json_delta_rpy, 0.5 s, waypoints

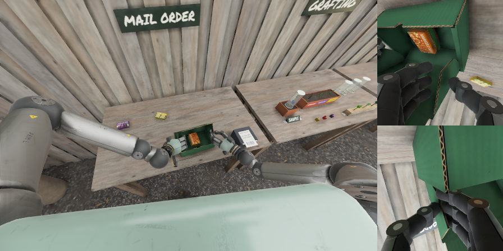R 517 -200 117, 81 57 -11, -57 82 5, 0, tips 0 -8 144, 23 3 145, 0 8 147, -23 8 147. L 465 11 152, 65 -32 -68, 15 94 -30, 24, tips 0 22 145, 23 -20 147, 0 -20 146, -23 -20 147. Base. Head -6 55. Camera 126 -9 782, 57 -6 -82, -10 -99 0

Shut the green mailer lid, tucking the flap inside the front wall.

{"right": {"position": {"x": 0.0, "y": 0.2, "z": -0.8}, "rotation": {"roll": 0.1, "pitch": 0.1, "yaw": 0.0}, "thumb": {"thumb_x": 0.0, "thumb_y": 4.0, "thumb_z": -1.0}, "index": {"index_x": 0.0, "index_y": -0.3, "index_z": -0.1}, "middle": {"middle_x": 0.0, "middle_y": -7.0, "middle_z": -3.0}, "ring": {"ring_x": 0.0, "ring_y": -7.9, "ring_z": -3.8}}, "left": {"position": {"x": -45.7, "y": -51.7, "z": 78.5}, "rotation": {"roll": 6.0, "pitch": -1.2, "yaw": -19.9}, "grip": 0.30, "thumb": {"thumb_x": 0.0, "thumb_y": 8.1, "thumb_z": 0.0}, "index": {"index_x": 0.0, "index_y": -8.1, "index_z": 0.0}, "middle": {"middle_x": 0.0, "middle_y": -8.1, "middle_z": 0.0}, "ring": {"ring_x": 0.0, "ring_y": -8.1, "ring_z": 0.0}}, "base": {"forward": 0.1, "left": 0.0, "turn_left": 0.0}}
